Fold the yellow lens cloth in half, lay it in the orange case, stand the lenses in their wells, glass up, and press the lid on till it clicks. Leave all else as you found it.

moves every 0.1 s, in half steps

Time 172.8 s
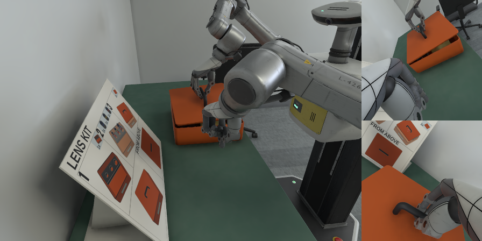C529 R519585454500600500400500491000t518545633i525559635m506555635r488563630e561508538 L523581364500600500535500406000t523452587i519449634m506453581r489456572e605553305

Rt498510497
Rt498510497
Rt498511496
Rt498511496
R502496504t498511496
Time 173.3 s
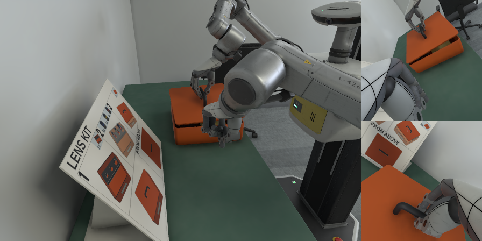C529 R519585454500600500400500491000t518545634i525559635m506555635r488563630e561508538 L523581364500600500535500406000t523452587i519449634m506453581r489456572e605553305

R501496506t497510496
Rt497510496
Rt497510496i498493497
Rt497510496
Rt497510497m500497499
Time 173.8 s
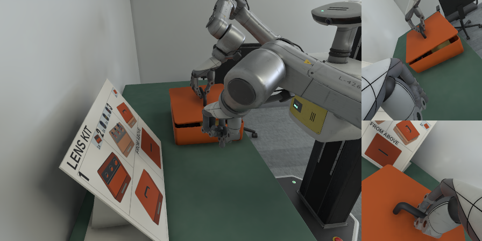C529 R519585454500600500400500491000t518545633i525558635m506554635r488563630e561508539 L523581364500600500535500406000t523452587i519449634m506453581r489456572e605553305

R503498502t497510497
R503500502497500500500t497510497i499494498
R503502505t497511496
R503504505496502502500t497511496
R503506505495502503500t497511496i499493497
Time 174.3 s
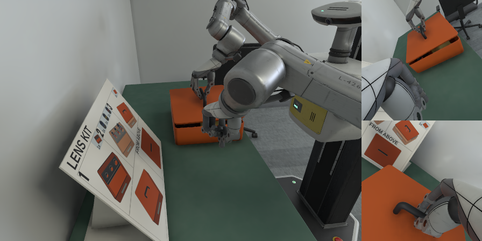C529 R519587454499600498400499492000t518545634i525559635m506555635r488563630e561509540 L523581364500600500535500406000t523452587i519449634m506453581r489456572e605553305

R505508504493502502500t496510496
R503508505493502502500t496510496
R503506505496502502500t496510496
R503508505497502500500t496510496
R503508502t496510496
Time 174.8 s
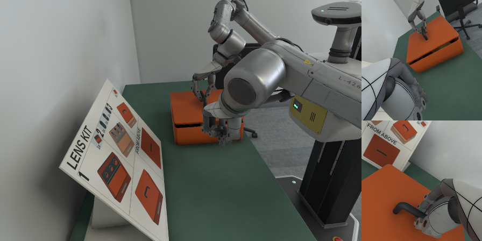C529 R520590455498600494400498493000t518545633i525558634m506555635r488563630e560510541 L523581364500600500535500406000t523452587i519449634m506453581r489456572e605553305

R502510501t496510496
R502510501499500502500t496510496
R503508502t496510497i499494498
R503506502t496510497
Rt495510497
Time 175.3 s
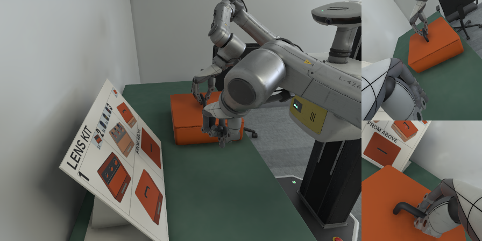C529 R520592455498600493400497494000t518545634i525559635m506554635r488563630e559511541 L523581364500600500535500406000t523452587i519449634m506453581r489456572e605553305

Rt495510496
Rt495509496i498493497
Rt495509496
Rt495509496
R502502504t495509497
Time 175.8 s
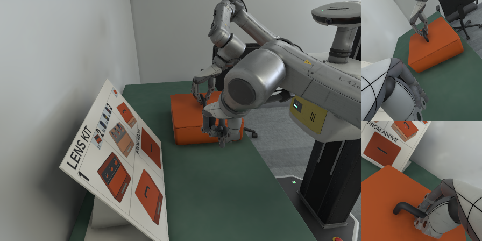C529 R520592455498600493400497494000t518545633i524558634m506554635r488563630e559511541 L523581364500600500535500406000t523452587i519449634m506453581r489456572e605553305

R502506504t495509497m500497498
R502510501t495509497m500497498
R502512501t501511496i500495498
R502512501t501511497
R502512501t501510497i499495499
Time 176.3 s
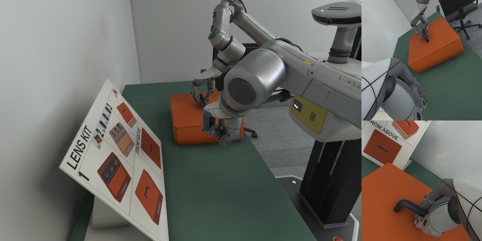C529 R520595455497600493400497494000t518547633i525558634m506553634r488563630e558512540 L523581364499600500535500406000t523452587i519449634m506453581r489456572e605553305

R502514501t500510496
R502516501t500509496
R502518501t500509496m500497500
R502518501t500509497m500498500
R502520501t500510497
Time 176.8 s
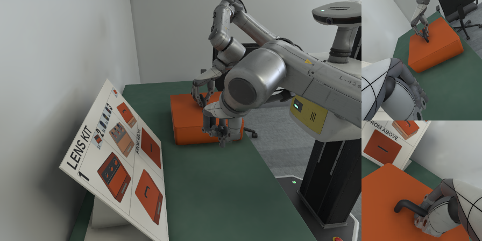C529 R520595455497600493400496493000t518547633i524558635m506552633r488563630e557512540 L523581364499600500535500406000t523452587i519449634m506453581r489456572e605553305

Rt501510497
R502522501t500510496m500498500
Rt500510496
Rt501510496
Rt501510496
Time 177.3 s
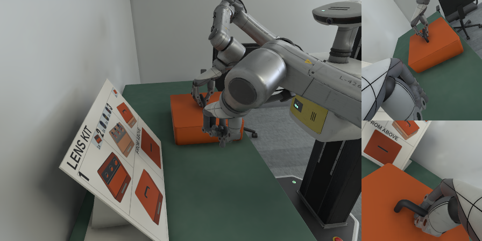C529 R520595455497600493400496493000t518547633i524558635m506553633r488563630e557513540 L523581364499600500535500406000t523452587i519449634m506453581r489456572e605553305

Rt501510496
Rt501510496
Rt501510496
Rt501510496
Rt501510496
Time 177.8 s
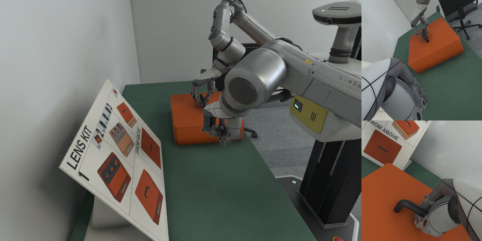C529 R519595455497600493400496493000t518547633i524557635m506552633r488563630e557513540 L523581364499600500535500406000t523452587i519449634m506453581r489456572e605553305

R503520500t500507497i500497498m500500501r500502501
R503516500t499496500i500505500m500510502r500506501
R503512500t497483501i501515501m500516502r500512501
R502510501t496479502i501516501m500519502r500511500
R502506501t496476502i501519501m500518502r500508500
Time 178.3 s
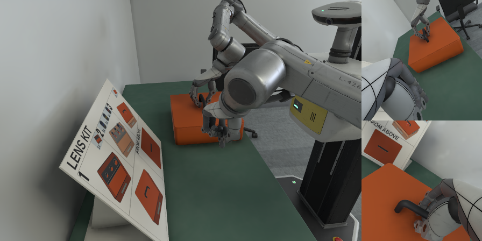C529 R519595454497600493400497493007t517541632i524566634m506562633r488573631e557513540 L523581364500600500535500406000t523452587i519449634m506453581r489456572e605553305

Rt496477502i500515501m501518502
R505506504t496478502m501516502
Rt497480502i500500501m501513502
R505506504t498490502i500501500m500506501
R503504502t500503501i500497500m500497501
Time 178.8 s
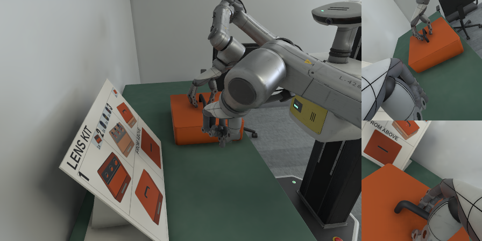C529 R519595454498600493400497494040t514525633i525579635m507582635r488576631e558512540 L523581364499600500535500406000t523452587i519449634m506453581r489456572e605553305

R503496502t501512499i500496499m500493500
R503484502t501516498i499493499m500492499
R502464504t501513497
R502444507t498491502i500500501m500500501
R505436519500498500500t497485502i501504501m500503501r500502500
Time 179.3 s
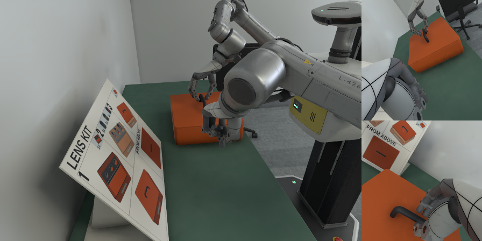C529 R520586455497600493400497493025t516533633i524574635m507575635r488577631e560511542 L523581364500600500535500406000t523452587i519449634m506453581r489456572e605553305

R510438539503494500500t497486502
R513450564504490498500e543500568
R517460588505488497500t499496500i500503500m500503500r500503500e551510587
R520466600505486497500t500498500r500502500e556522596
R521470601507486498500t499496500i500505500m500505500r500504500
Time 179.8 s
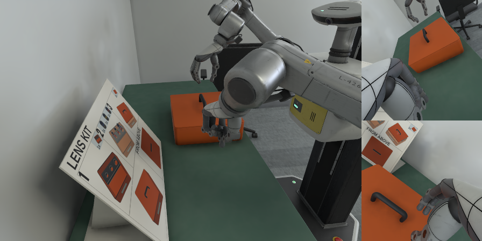C529 R523576472499600497401499484041t514522634i525579635m507579636r488580631e573512562 L523581364499600500535500406000t523452587i519449634m506453581r489456572e605553305

R520476587507488498500t500498500i500502500m500502500r500501500
R516482567505490497500t499496500i500504500m500504500r500504500
R510490542i500502500
R503496518
hold
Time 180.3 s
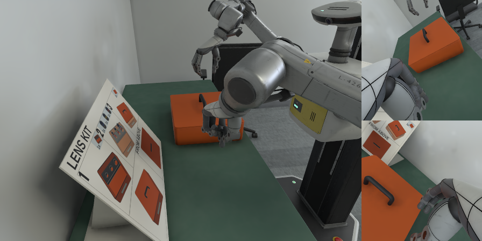C529 R526572487501600500403501477050t513518634i525583636m507584636r488584631e583517575 L523581364500600500535500406000t523452587i519449634m506453581r489456572e605553305

hold
hold
R503498502
hold
hold
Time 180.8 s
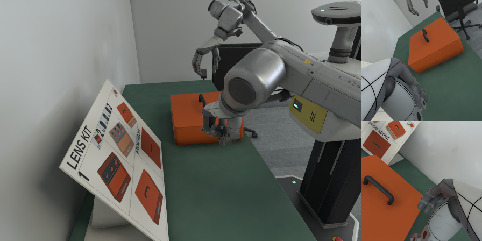C529 R527572488501600500403501478050t513518634i525583636m507584636r488585631e583517575 L523581364500600500534500406000t523452587i519449634m506453581r489456572e605553305

hold
hold
hold
hold
hold
